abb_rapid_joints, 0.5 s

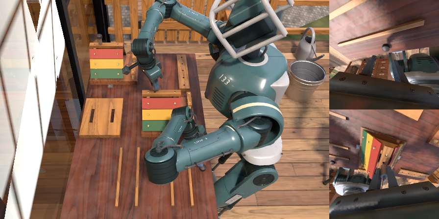R joints 104 33 -95 111 -67 99 48, 351 -118 205, -22 -13 -97, 51 -86 0, 17. L joints 93 30 -116 137 -77 79 71, 167 144 68, -42 24 -88, -50 -87 0, 46. Torso joints 388. Base. Camera 337 874 1098, -2 -69 -72, -100 1 2
T_ROB_R: MoveAbsJ [104.4,32.6,-94.7,111.0,-66.9,98.7,47.5], vmax, fine, tool0;
T_ROB_R: g_MoveTo 16.9;
T_ROB_L: MoveAbsJ [93.5,29.8,-115.8,136.9,-77.2,79.1,71.4], vmax, fine, tool0;
T_ROB_L: g_MoveTo 45.7;
Set_torso [387.6];
Set_base [0.0,0.0,0.0];

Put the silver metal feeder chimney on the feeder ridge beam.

T_ROB_R: MoveAbsJ [103.9,32.8,-95.0,111.0,-67.5,98.5,47.3], vmax, fine, tool0;
T_ROB_R: g_MoveTo 9.7;
Set_base [0.1,0.0,0.0];
